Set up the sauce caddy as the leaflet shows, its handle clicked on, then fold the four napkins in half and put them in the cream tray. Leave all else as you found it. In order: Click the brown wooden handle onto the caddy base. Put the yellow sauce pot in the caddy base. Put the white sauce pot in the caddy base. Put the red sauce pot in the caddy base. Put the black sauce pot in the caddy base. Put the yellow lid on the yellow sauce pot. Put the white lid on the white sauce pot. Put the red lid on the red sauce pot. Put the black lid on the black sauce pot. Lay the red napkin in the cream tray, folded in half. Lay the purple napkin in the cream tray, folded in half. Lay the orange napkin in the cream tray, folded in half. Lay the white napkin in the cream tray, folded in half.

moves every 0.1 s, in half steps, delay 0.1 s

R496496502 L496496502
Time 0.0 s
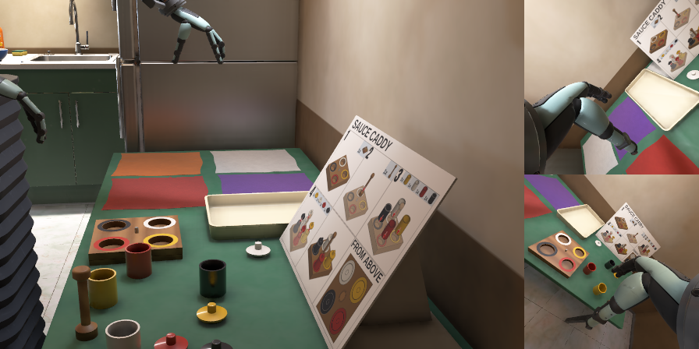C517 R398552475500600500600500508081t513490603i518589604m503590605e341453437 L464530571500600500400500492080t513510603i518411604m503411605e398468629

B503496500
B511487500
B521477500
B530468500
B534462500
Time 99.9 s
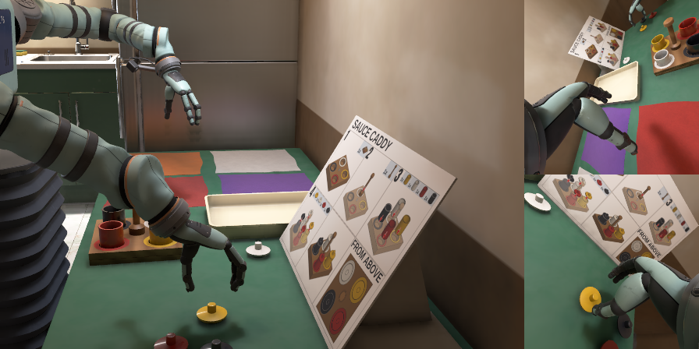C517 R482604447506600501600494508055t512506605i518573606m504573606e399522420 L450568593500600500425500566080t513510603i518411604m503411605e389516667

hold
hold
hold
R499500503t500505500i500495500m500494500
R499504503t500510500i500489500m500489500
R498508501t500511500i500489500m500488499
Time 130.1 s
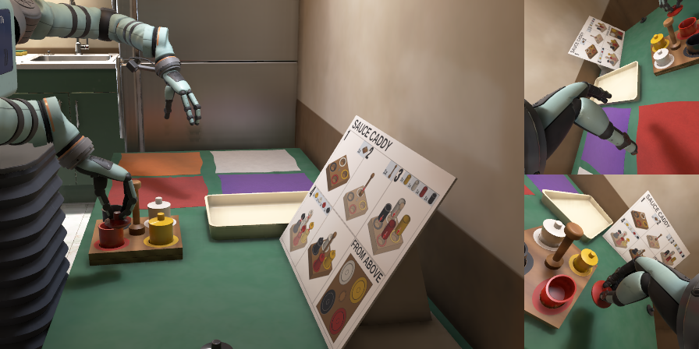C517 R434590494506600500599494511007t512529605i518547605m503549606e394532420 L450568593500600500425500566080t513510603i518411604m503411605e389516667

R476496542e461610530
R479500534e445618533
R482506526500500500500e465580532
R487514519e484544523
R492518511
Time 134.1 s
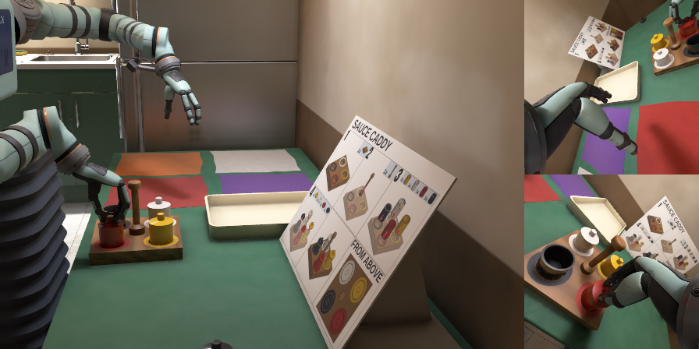C517 R428598505503600498599497513016t513525605i518552605m503554606e385557429 L450568593500600500425500566080t513510603i518411604m503411605e389516667

R498496501m500504500
Rt500498500
hold
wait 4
R499494498
R499488498
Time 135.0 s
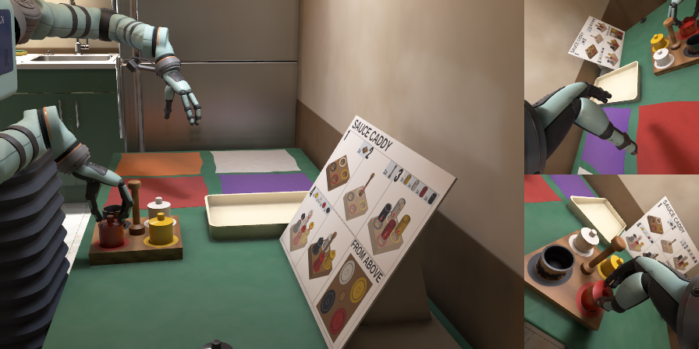C517 R428598505503600498599497513028t512519604i518559605m503560606e386557429 L450568593500600500425500566080t513510603i518411604m503411605e389516667

R499480498
R502474495
R508472485
R520482468500502500500
R531492454500504500500
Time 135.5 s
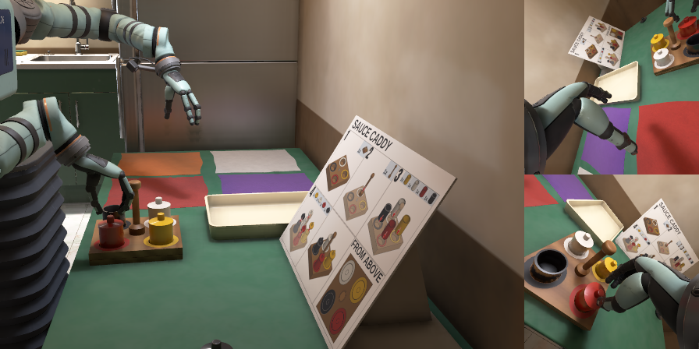C517 R430592502503600498599497512028t512519604i518559605m503560606e386552426 L450568593500600500425500566080t513510603i518411604m503411605e389516667

R538498444500506500500e495446462
R541502438499506498500e492444464
R542504435501506497500
R541504436502506499500
R541502438499506498500
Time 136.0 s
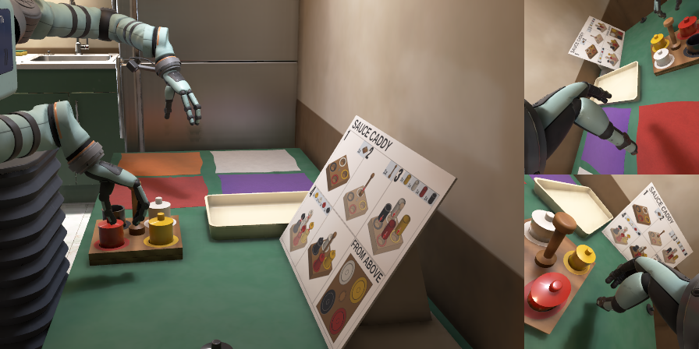C517 R441593486503600499600497507028t512519604i518559605m503560606e383538417 L450568593500600500425500566080t513510603i518411604m503411605e389516667

R543502437499506498500
R543502437502506499500
R541502438502506499500
R541502436499504498500
R541502436499504498500
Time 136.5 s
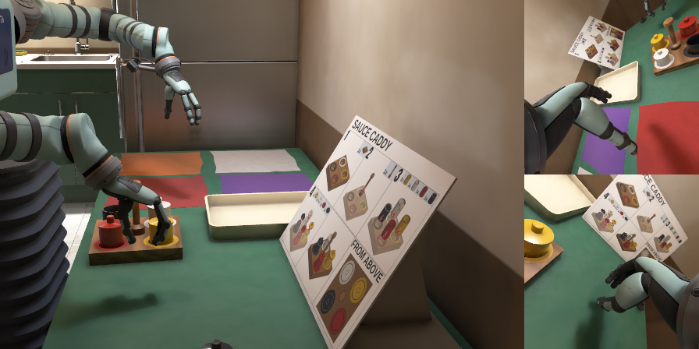C517 R453595468504600499600496502028t512519604i518559605m503560606e381530413 L450568593500600500425500566080t513510603i518411604m503411605e389516667

R541502438501506497500
R542502440501506497500
R541502438499506498500
R541502438499506498500
R541502438501506497500
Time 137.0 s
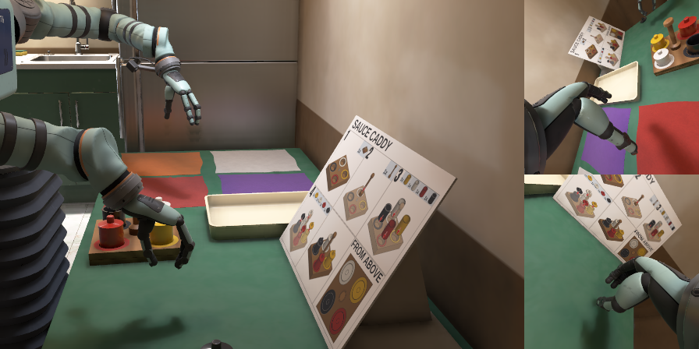C517 R465597450505600499600495497028t512519604i518559605m503560606e383526413 L450568593500600500425500566080t513510603i518411604m503411605e389516667

R541502438501506497500
R541504438499506498500
R542502440499506498500
R542502440499506498500
R540504441499506498500e528502513
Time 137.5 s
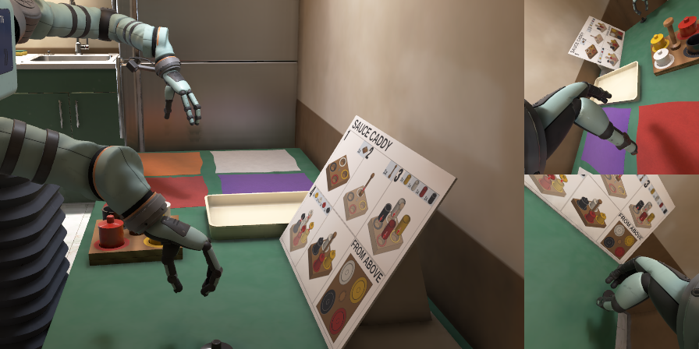C517 R478598433506600500599494491028t512519604i518559605m503560606e388527415 L450568593500600500425500566080t513510603i518411604m503411605e389516667

R530512452
R523520465500504500500
R512526479
R506524490
R501522497
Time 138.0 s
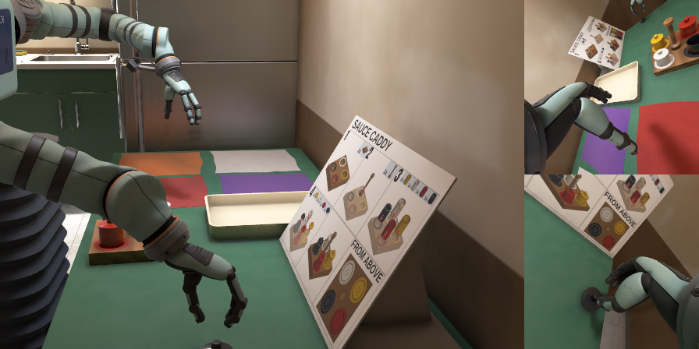C517 R485604422505600500599495488028t512519604i518559605m503560606e393531419 L450568593500600500425500566080t513510603i518411604m503411605e389516667

R497520499
R498520501
R499518503
R498516501
R498512501
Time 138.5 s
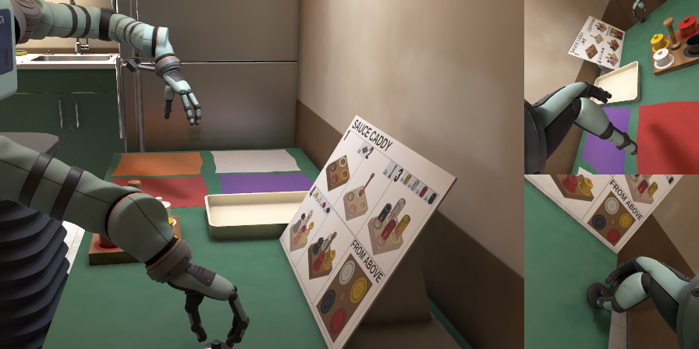C517 R485611422506600500599494488028t512519604i518559605m503560606e394535421 L450568593500600500425500566080t513510603i518411604m503411605e389516667

R498506501
hold
hold
hold
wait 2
R497494504
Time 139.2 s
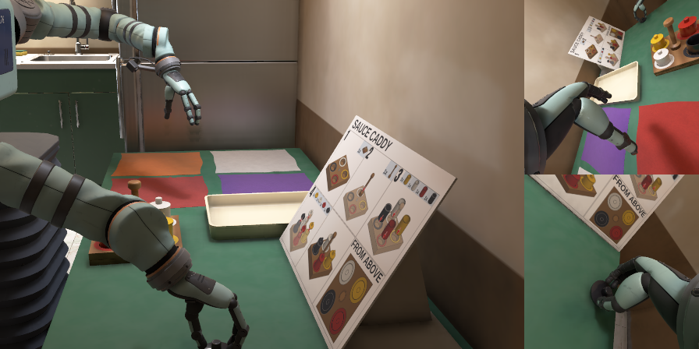C517 R485612422506600500599494488028t512519604i518559605m503560606e394535421 L450568593500600500425500566080t513510603i518411604m503411605e389516667

hold
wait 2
Rt500506500i500495500m500494500
hold
Ri500494500m500494500
Rt500504500i500494500m500494500
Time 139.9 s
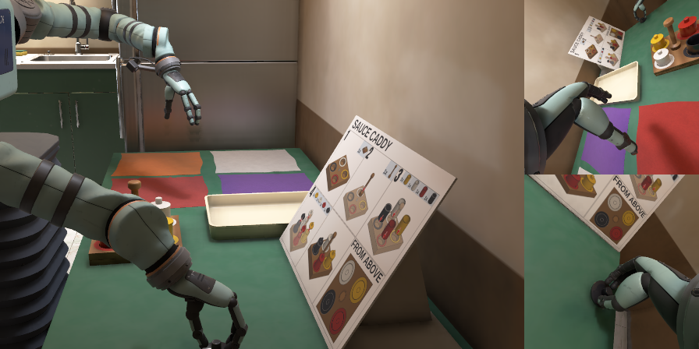C517 R485612422506600500599494488019t513523605i518555606m503555606e394535421 L450568593500600500425500566080t513510603i518411604m503411605e389516667

Rt500504500i500494500m500494500
Rt500504500i500494500m500494500
Rt500505500i500494500m500494500
Rt500501500i500494500m500494500
Rt500501500i500496500m500498499
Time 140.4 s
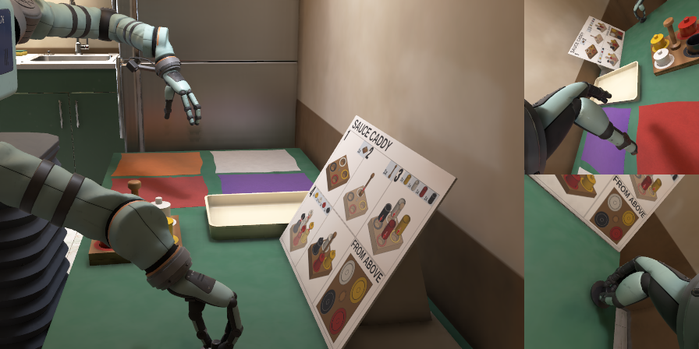C517 R485612422506600500599494488008t513527605i518547606m503548607e394535421 L450568593500600500425500566080t513510603i518411604m503411605e389516667

Rt500506498i500496498m501497498
Rt501508498
Rt501510497i499496498m501496498
Rt500507499i499497499m500496499
hold
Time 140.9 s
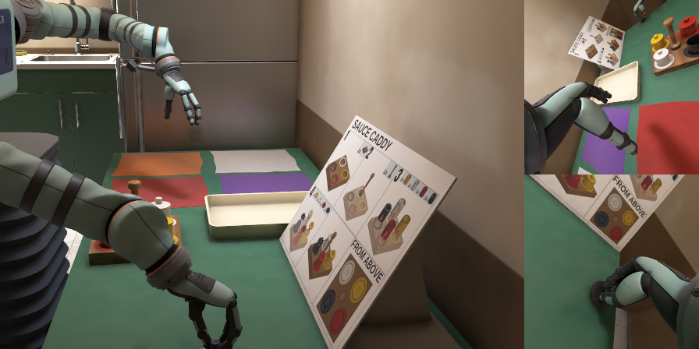C517 R485612422506600500599494488006t513528605i518546606m504547606e394535421 L450568593500600500425500566080t513510603i518411604m503411605e389516667

Ri500496499
R498494501
R498488501
R498478501
R498470501
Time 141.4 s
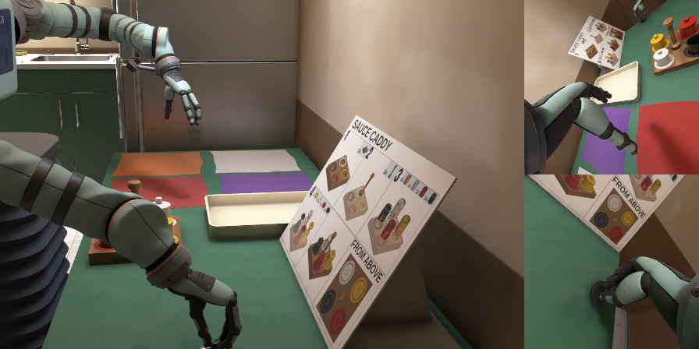C517 R485610422506600500599494488006t513528605i518546606m503547606e394534420 L451568593500600500425500566080t513510603i518411604m503411605e389516667

R496462502
R495454504
R496452511
R494454520500498500500
R490462531500494500500
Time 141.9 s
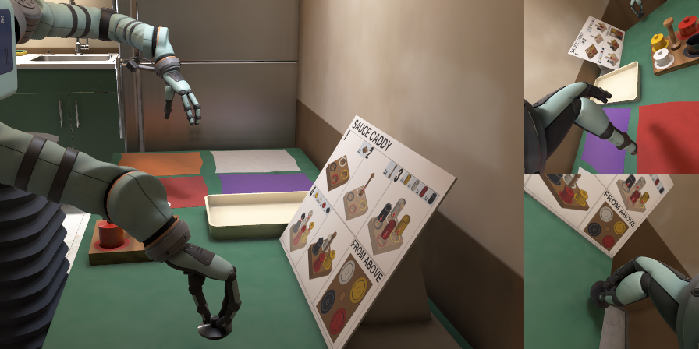C517 R485600424506600499599494488006t513528605i518546606m503547606e392527417 L450568593500600500425500566080t513510603i518411604m503411605e389516667

R488474544500492500500
R485482556500492500500
R485486561500492500500t500507498
R484488565502490499500t500508498
R483490566500490500500
